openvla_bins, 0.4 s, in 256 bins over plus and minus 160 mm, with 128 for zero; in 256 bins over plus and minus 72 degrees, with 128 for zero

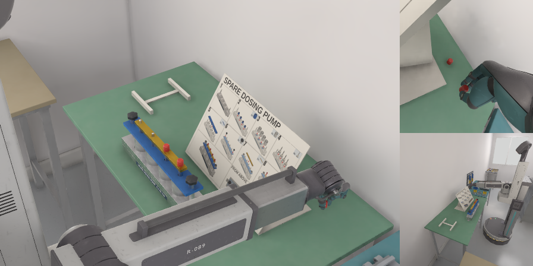R 355 200 1598, 1 77 63, 48 -56 67, 8, tips 15 37 121, 23 62 123, 5 58 122, -8 29 66, -17 31 58. Base. Camera 1220, -1 -78 -63

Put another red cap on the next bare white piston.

120 98 99 129 149 145 0 128 128 128 128 128 128 128 128 129 128 128 127 128 128 127 128 128 128
